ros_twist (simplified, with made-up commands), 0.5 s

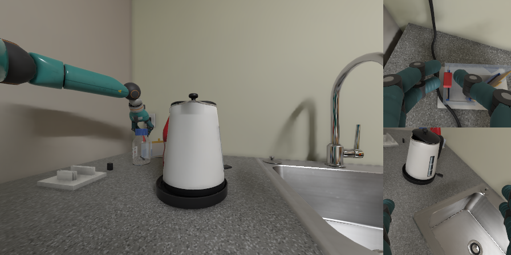R 403 -91 295, 27 87 -42, 93 -12 36, 126, tips 0 -75 146, 12 74 147, -12 74 147. L 467 729 125, 45 47 -76, 70 -71 -3, 15, tips 0 16 146, 12 -15 147, -12 -15 147. Base. Head 46 0. Camera 171 65 154, 70 72 0, 72 -70 0

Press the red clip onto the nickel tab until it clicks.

right_twist: {linear: {x: 0.000, y: 0.000, z: 0.000}, angular: {x: 0.00, y: 0.00, z: 0.00}}
right_gripper: {position: 0.126}
right_thumb: {thumb_x: 0.000, thumb_y: 0.000, thumb_z: 0.000}
right_index: {index_x: 0.000, index_y: 0.000, index_z: 0.000}
right_middle: {middle_x: 0.000, middle_y: 0.000, middle_z: 0.000}
left_twist: {linear: {x: 0.015, y: 0.004, z: 0.004}, angular: {x: 0.00, y: 0.00, z: 0.00}}
left_gripper: {position: 0.000}
left_thumb: {thumb_x: 0.000, thumb_y: -0.012, thumb_z: 0.000}
left_index: {index_x: 0.000, index_y: 0.013, index_z: 0.000}
left_middle: {middle_x: 0.000, middle_y: 0.012, middle_z: 0.000}
cmd_vel: {linear: {x: 0.000, y: 0.000}, angular: {z: 0.000}}
head: {pan: 0.00, tilt: 0.00}
